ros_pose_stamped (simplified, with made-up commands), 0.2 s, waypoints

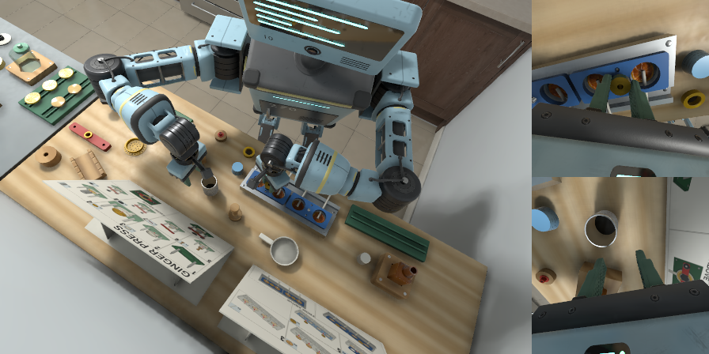R 406 -277 103, 0 0 -100, 94 -33 0, 46. L 363 -44 56, 0 0 -100, -72 -69 0, 28. Base. Camera 752 -49 888, -45 -1 -89, -19 98 8
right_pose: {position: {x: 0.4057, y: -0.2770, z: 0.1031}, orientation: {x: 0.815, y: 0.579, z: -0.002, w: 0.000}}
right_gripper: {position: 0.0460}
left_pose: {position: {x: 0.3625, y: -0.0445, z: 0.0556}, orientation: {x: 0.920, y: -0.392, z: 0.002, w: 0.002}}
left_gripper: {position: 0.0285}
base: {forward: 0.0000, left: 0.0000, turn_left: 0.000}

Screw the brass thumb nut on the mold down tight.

right_pose: {position: {x: 0.4057, y: -0.2769, z: 0.1031}, orientation: {x: 0.815, y: 0.579, z: -0.002, w: 0.000}}
left_pose: {position: {x: 0.3618, y: -0.0440, z: 0.0556}, orientation: {x: 0.905, y: -0.426, z: 0.003, w: -0.001}}
left_gripper: {position: 0.0000}
base: {forward: -0.0003, left: 0.0000, turn_left: 0.000}
